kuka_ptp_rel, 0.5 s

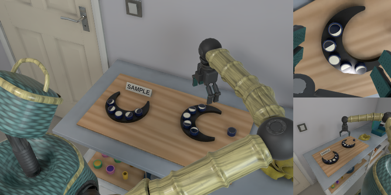R joints 124 48 61 99 111 84 85, 757 -272 141, 1 0 -100, -65 -76 -1, 112. Torso joints 465. Camera -242 -537 1090, 63 35 -69, 45 -89 -4

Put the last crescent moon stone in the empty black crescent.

PTP_REL {A1 4.66, A2 2.76, A3 0.49, A4 2.16, A5 2.03, A6 4.10, A7 -0.17}
